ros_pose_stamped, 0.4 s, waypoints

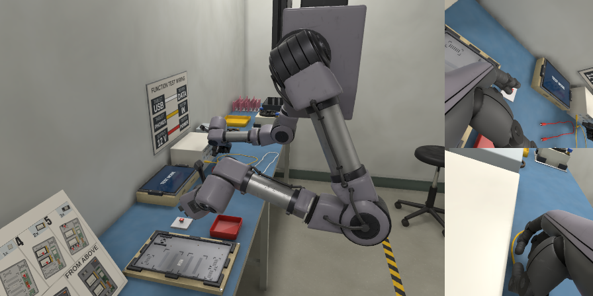R 463 -516 834, 29 0 -96, -26 -96 -8, 4, tips 15 33 109, 22 60 110, 5 44 74, -11 40 66, -27 38 60. L 311 121 985, 4 -97 -23, -81 -17 57, 96, tips 15 12 123, 26 -105 124, 5 -106 125, -16 -106 122, -40 -102 103. Base. Camera 3 915 1440, 27 -90 -35, -96 -28 -3
right_pose: {position: {x: 0.4633, y: -0.5163, z: 0.8338}, orientation: {x: -0.980, y: 0.134, z: -0.147, w: 0.020}}
right_gripper: {position: 0.0037}
right_thumb: {thumb_x: 0.0155, thumb_y: 0.0331, thumb_z: 0.1085}
right_index: {index_x: 0.0220, index_y: 0.0597, index_z: 0.1098}
right_middle: {middle_x: 0.0050, middle_y: 0.0439, middle_z: 0.0743}
right_ring: {ring_x: -0.0113, ring_y: 0.0401, ring_z: 0.0663}
right_little: {little_x: -0.0271, little_y: 0.0377, little_z: 0.0597}
left_pose: {position: {x: 0.3114, y: 0.1208, z: 0.9852}, orientation: {x: 0.705, y: -0.343, z: 0.295, w: 0.546}}
left_gripper: {position: 0.0960}
left_thumb: {thumb_x: 0.0151, thumb_y: 0.0120, thumb_z: 0.1231}
left_index: {index_x: 0.0259, index_y: -0.1054, index_z: 0.1244}
left_middle: {middle_x: 0.0050, middle_y: -0.1062, middle_z: 0.1253}
left_ring: {ring_x: -0.0161, ring_y: -0.1063, ring_z: 0.1217}
left_little: {little_x: -0.0397, little_y: -0.1020, little_z: 0.1032}
base: {forward: 0.0000, left: 0.0000, turn_left: 0.000}

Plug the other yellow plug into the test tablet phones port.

right_pose: {position: {x: 0.4710, y: -0.5163, z: 0.8045}, orientation: {x: -0.980, y: 0.134, z: -0.149, w: 0.019}}
right_thumb: {thumb_x: 0.0150, thumb_y: 0.0333, thumb_z: 0.1085}
right_index: {index_x: 0.0219, index_y: 0.0597, index_z: 0.1101}
right_middle: {middle_x: 0.0050, middle_y: 0.0439, middle_z: 0.0746}
right_ring: {ring_x: -0.0113, ring_y: 0.0405, ring_z: 0.0661}
right_little: {little_x: -0.0271, little_y: 0.0377, little_z: 0.0599}
left_pose: {position: {x: 0.3110, y: 0.1208, z: 0.9851}, orientation: {x: 0.705, y: -0.343, z: 0.295, w: 0.546}}
left_thumb: {thumb_x: 0.0150, thumb_y: 0.0120, thumb_z: 0.1231}
